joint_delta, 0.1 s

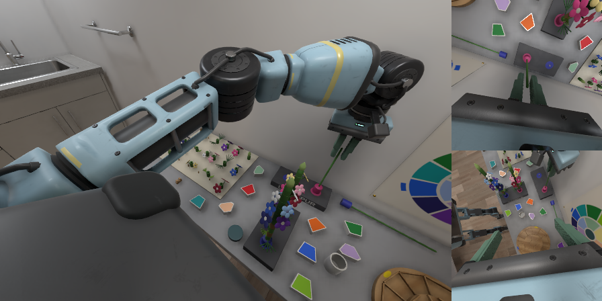R joints 146 39 -91 89 -53 86 -34, 508 -131 387, 1 42 -91, 100 -1 1, 110. L joints 129 7 -102 51 -74 89 -124, 640 75 201, 0 0 -100, -24 97 0, 14. Torso joints 397. Base. Head 44 42. Camera 177 58 521, 53 52 -67, 70 -71 0

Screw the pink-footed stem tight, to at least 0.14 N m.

R501500500499500501500500 L504498490499510496762500 B500500500
